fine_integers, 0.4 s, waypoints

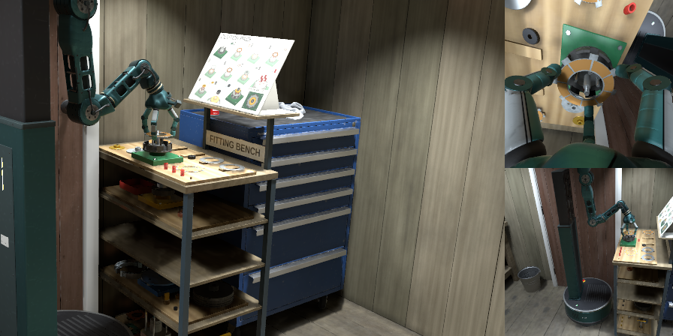R 406 -25 954, 0 0 -100, -92 39 0, 90, tips 0 -55 153, 46 27 152, -45 26 152. Base. Camera -1072 -1739 1395, 74 63 -24, 66 -75 6
40647,-2525,95381,-17310,26214,8,9020,0,-5522,15256,4625,2670,15187,-4467,2579,15206,0,0,0

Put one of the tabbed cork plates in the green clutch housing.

40382,-2375,93406,-17201,26298,22,7534,0,-3486,15034,1913,1121,14602,-1800,1056,14608,0,0,1
